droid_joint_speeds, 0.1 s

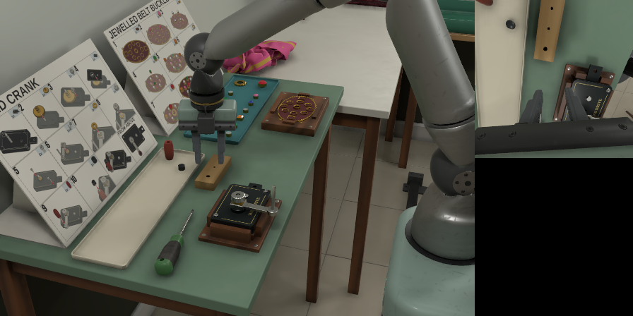R joints -7 20 -5 104 2 56 74, 524 24 111, 0 0 -100, -96 -28 0, 35. Torso joints 464. Camera 129 976 729, 28 -81 -52, -95 -32 -1

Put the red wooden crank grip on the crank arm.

[0.78, 0.47, 0.63, -0.66, -0.27, 0.21, -1.64, 0.68, -0.010]
